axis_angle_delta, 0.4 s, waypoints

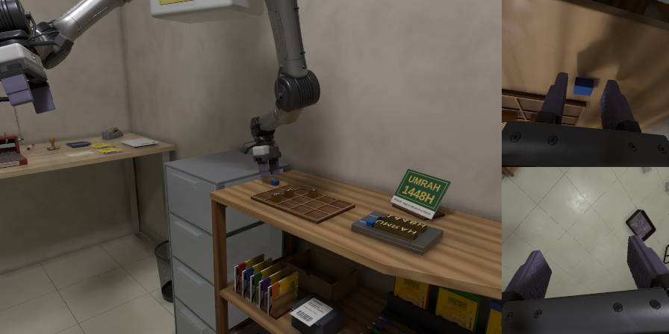R 517 -33 1203, 0 35 -94, 72 65 24, 94. L -203 104 901, 5 20 -98, -98 21 0, 42. Camera 889 738 1260, -81 -53 -26, -55 84 0

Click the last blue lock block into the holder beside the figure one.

right position: 0.0 0.1 0.0; rotation: 0.57 -0.15 -0.81 0.1
left position: 0.0 0.6 -2.5; rotation: 0.04 0.16 -0.99 0.9
